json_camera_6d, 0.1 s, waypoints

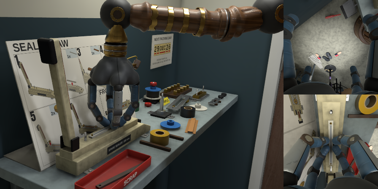R -79 72 817, -6 96 27, 25 28 -93, 16, tips 0 -18 178, 18 1 178, 1 18 178, -17 -1 178. L -308 -40 398, -4 96 26, 30 -24 92, 195, tips 0 110 179, 110 0 179, 0 -110 179, -110 0 179. Base. Camera 365, 5 -96 -26
{"right": {"position": [-0.079, 0.072, 0.817], "rotation": [0.966, -0.013, 0.258, 0.251, 0.279, -0.927], "gripper": 0.016, "thumb": [0.000, -0.018, 0.178], "index": [0.018, 0.001, 0.178], "middle": [0.001, 0.018, 0.178], "ring": [-0.017, -0.001, 0.178]}, "left": {"position": [-0.308, -0.040, 0.398], "rotation": [-0.953, -0.119, 0.279, 0.300, -0.240, 0.923], "gripper": 0.195, "thumb": [0.000, 0.110, 0.179], "index": [0.110, 0.000, 0.179], "middle": [0.000, -0.110, 0.179], "ring": [-0.110, 0.000, 0.179]}, "base": [0.000, 0.000, 0.000]}

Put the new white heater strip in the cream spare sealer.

{"right": {"position": [-0.079, 0.073, 0.817], "rotation": [0.968, -0.010, 0.250, 0.243, 0.278, -0.929], "gripper": 0.032, "thumb": [0.000, -0.026, 0.179], "index": [0.024, 0.000, 0.179], "middle": [0.000, 0.025, 0.179], "ring": [-0.024, 0.000, 0.179]}, "left": {"position": [-0.308, -0.041, 0.398], "rotation": [-0.953, -0.120, 0.278, 0.300, -0.240, 0.923], "gripper": 0.195, "thumb": [0.000, 0.110, 0.179], "index": [0.110, 0.000, 0.179], "middle": [0.000, -0.110, 0.179], "ring": [-0.110, 0.000, 0.179]}, "base": [0.000, 0.000, 0.000]}
